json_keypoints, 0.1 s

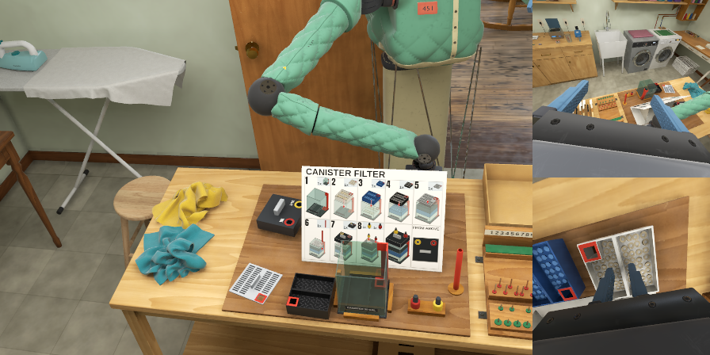R 598 -150 65, -7 1 -100, 27 96 0, 25. L 666 134 705, 75 -51 -43, -61 -78 -14, 110. Base. Camera 1973 -524 1394, -76 -6 -64, 3 99 -14
{"right": {"points": [606.0, -151.8, 185.1, 591.7, -172.0, 65.5, 603.9, -128.2, 65.3]}, "left": {"points": [576.0, 195.5, 755.9, 625.7, 83.7, 695.4, 705.4, 184.7, 714.0]}, "base": [0.0, 0.0, 0.000]}

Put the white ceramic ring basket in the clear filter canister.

{"right": {"points": [605.3, -151.1, 170.6, 591.4, -170.7, 50.9, 603.4, -126.9, 50.9]}, "left": {"points": [576.0, 195.5, 756.0, 625.8, 83.8, 695.4, 705.4, 184.8, 714.0]}, "base": [0.1, 0.1, 0.000]}
